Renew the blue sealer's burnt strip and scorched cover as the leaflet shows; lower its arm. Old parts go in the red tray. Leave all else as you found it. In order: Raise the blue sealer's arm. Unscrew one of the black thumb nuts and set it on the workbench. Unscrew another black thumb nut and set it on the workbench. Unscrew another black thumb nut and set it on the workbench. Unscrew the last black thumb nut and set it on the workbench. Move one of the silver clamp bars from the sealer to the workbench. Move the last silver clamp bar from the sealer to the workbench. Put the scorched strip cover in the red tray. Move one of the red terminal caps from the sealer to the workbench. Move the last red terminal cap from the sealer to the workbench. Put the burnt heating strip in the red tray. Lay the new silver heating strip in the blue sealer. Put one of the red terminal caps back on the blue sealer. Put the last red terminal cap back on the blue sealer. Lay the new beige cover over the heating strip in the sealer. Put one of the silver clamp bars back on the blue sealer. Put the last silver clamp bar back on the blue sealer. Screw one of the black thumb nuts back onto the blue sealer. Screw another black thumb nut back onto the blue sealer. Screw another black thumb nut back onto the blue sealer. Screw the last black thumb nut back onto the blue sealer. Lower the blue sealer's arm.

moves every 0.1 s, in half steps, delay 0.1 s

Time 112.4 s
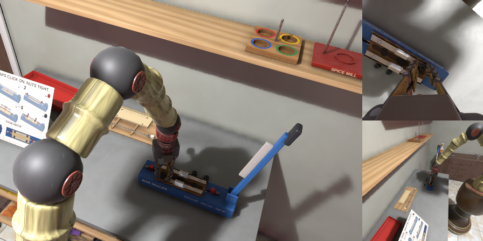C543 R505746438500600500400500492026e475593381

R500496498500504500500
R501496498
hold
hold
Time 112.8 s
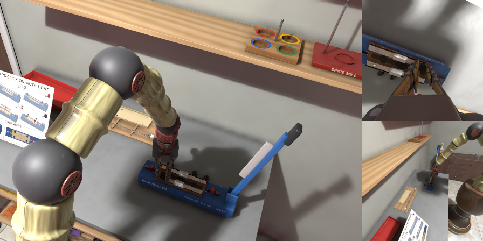C543 R505746438500600500400500497020e475593381

hold
R501496498500450500500
R501496498500400500500
R501496498502374500500
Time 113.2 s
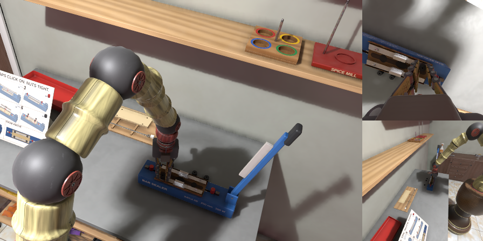C543 R505746438500600500401500487019e475593381

R501496498502372500500
R501496498502372500500
R501496498500370500500
R501496498500370500500
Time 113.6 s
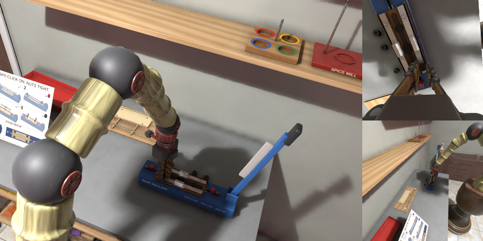C543 R504746438500600500457500410019e475593381

R501496498500372500500
R501496498500372500500
R501496498500372500500
R502496500500370502500
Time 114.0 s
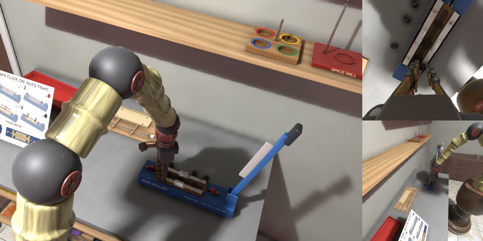C543 R504746438500600500533500405019e474593381

R502496500500370502500
R502496500500370502500
R501496498502372500500
R501496498502372501500
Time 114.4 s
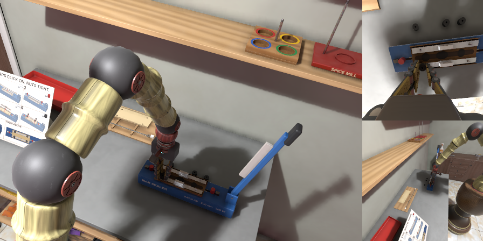C543 R505746438500600499594500467019e475593382

R501496498500372502500
R501496498500370500500
R501496498500370500500
R501496498500372500500
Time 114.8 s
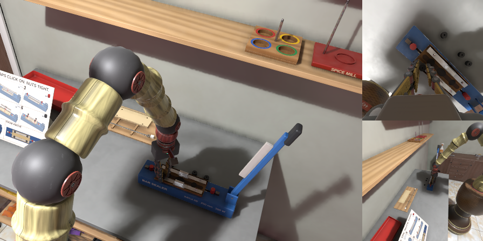C543 R505746438500600500585500552019e475593381

R501496498500372500500
R501496498500370500500
R501496498500372500510
R501496498500382500508
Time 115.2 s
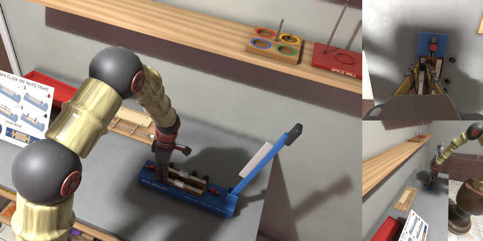C543 R505746438500600500502500600019e474593381

R501496498500400500500
R501496498500438500500
hold
hold
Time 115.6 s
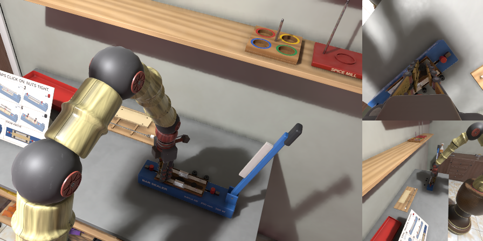C543 R505745438500600500447500585027e474593381

hold
hold
hold
R500498498500550500500
R500498498500598500500
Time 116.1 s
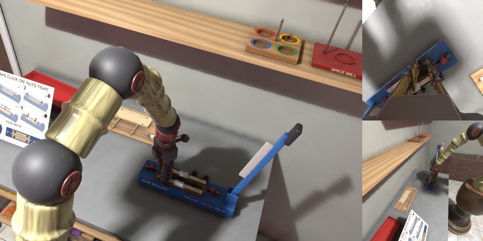C543 R505746438500600500448500586027e474593381

R500498498500626500500
R501496498500628500500
R501496498500630500500
R501496498500630500500
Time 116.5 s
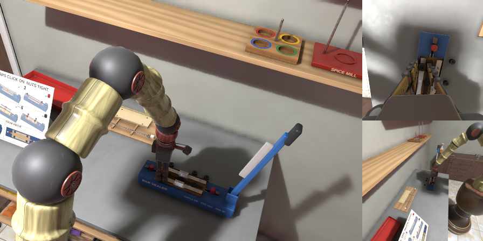C543 R505746438500600500541500591027e475593381

R500498498500630500500
R500498498500628500500
R499496496500628500500
R501496496500628500500
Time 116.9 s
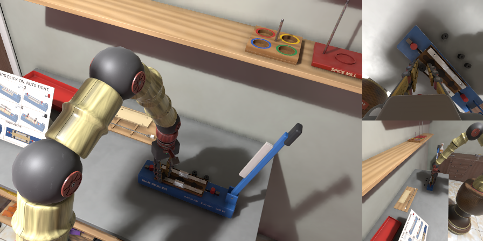C543 R505746438500600500597500525027e475593381

R501496498500630500500
R501498498500630500500
R500496498500630500500
R500498498500628500500
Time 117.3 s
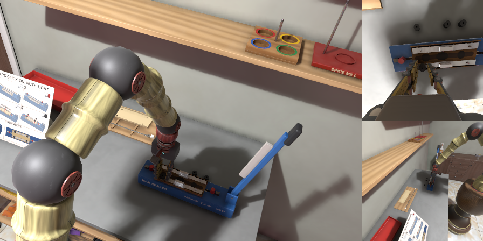C543 R505746438500600500580500440027e475593381

R500496498500628500500
R501498498500628500500
R501496498500628500500
R500496498500630500500
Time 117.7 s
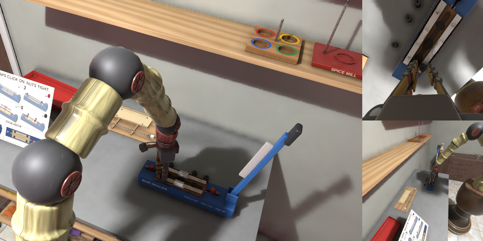C543 R505746438500600500515500401027e475593381

R500496498500630500500
R500498498500626500482
R501498498500616500500
R500496498500600500500
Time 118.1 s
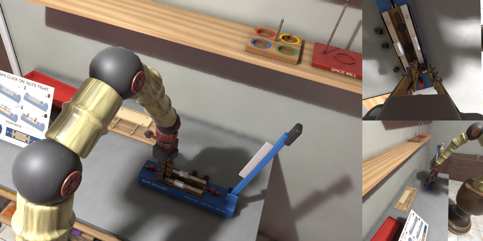C543 R505746438500600500434500425027e475593381

R500496498500562500500
R499496496500526500500
hold
hold
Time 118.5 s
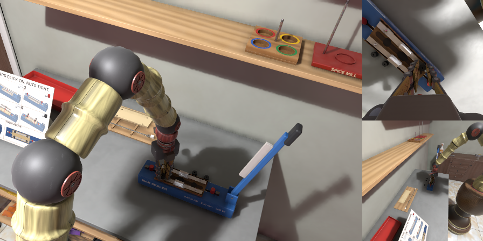C543 R504746438500600500411500455020e475593381

hold
hold
R501496498502450500500
R501496498502400500500
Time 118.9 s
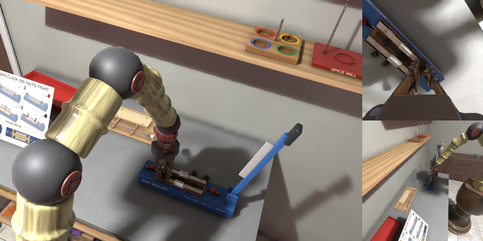C543 R504746438500600500416500446019e475593381

R501496498500372500500
R501496498500372500500
R502496500502372500500
R502496500500372500500
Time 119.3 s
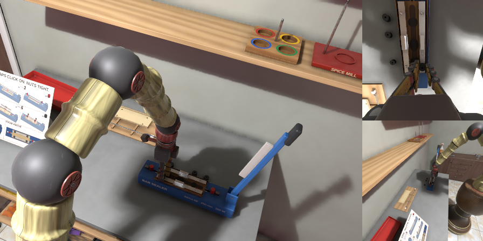C543 R504746438500600500477500403019e475593381

R502496500500370500500
R502496500502370500500
R502496500502370500500
R502496500500372502500
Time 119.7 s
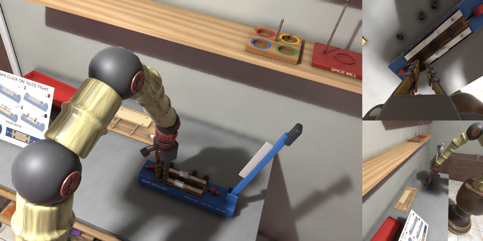C543 R505746438500600500562500422019e474593381

R502496500500372502500
R502496500500372502500
R501496498502370500500
R501496498502370501500
